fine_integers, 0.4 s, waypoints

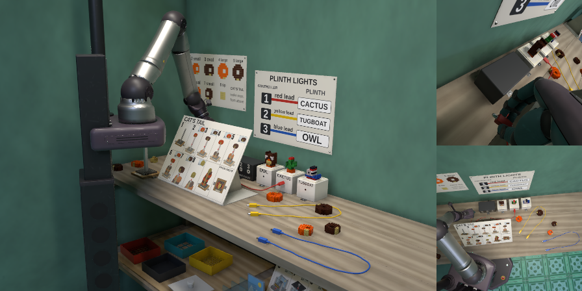R 434 244 127, 3 10 -99, 69 -72 -5, 7, tips 16 33 124, 23 56 125, 7 55 126, -10 42 56, -22 42 51. Base. Camera -136 -1596 602, 29 93 -24, 95 -30 0
43401,24358,12672,-28424,-11354,-987,734,1596,3329,12397,2300,5643,12485,711,5482,12556,-1035,4207,5620,-2187,4161,5097,0,0,0

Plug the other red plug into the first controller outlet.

46370,17135,9672,-30578,-6646,-327,0,1876,5784,11429,2098,4443,12027,529,4231,11948,-962,4144,5663,-2113,4066,5184,30,14,12
